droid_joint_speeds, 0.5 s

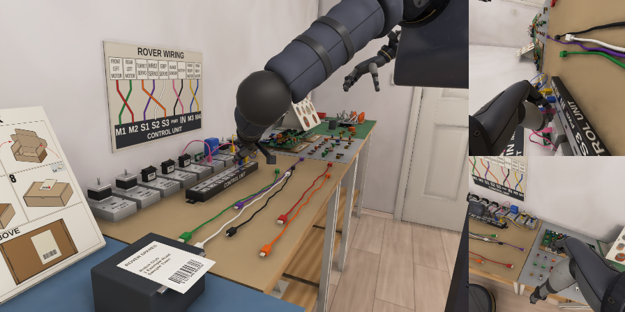R joints 86 82 -91 117 99 -46 13, 465 -276 289, -13 32 -94, 92 39 0, 96, tips 15 -12 123, 21 106 124, 4 106 125, -13 107 122, -28 104 102. L joints 12 53 -44 101 28 -14 -33, 534 248 58, 69 16 -70, -33 94 -11, 0, tips 12 -36 124, 16 -56 127, 7 -45 63, -10 -43 56, -22 -42 51. Torso joints 814. Base. Camera -299 825 335, 80 -54 -25, -55 -83 2

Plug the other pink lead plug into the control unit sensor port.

[0.00, 0.01, 0.00, 0.01, 0.01, 0.00, -0.01, 0.00, 0.000, 0.000, 0.000, 0.000, 0.000, 0.000, 0.000, 0.000, 0.000, 0.000, 0.000, 0.000, 0.000, 0.000, 0.000, 0.08, 0.04, -0.04, 0.12, 0.01, -0.20, -0.02, 1.00, -0.004, 0.028, 0.017, -0.008, -0.027, 0.022, 0.000, 0.000, 0.000, 0.000, 0.000, 0.000, 0.000, 0.000, 0.000, 0.000, 0.000, 0.000, 0.000]
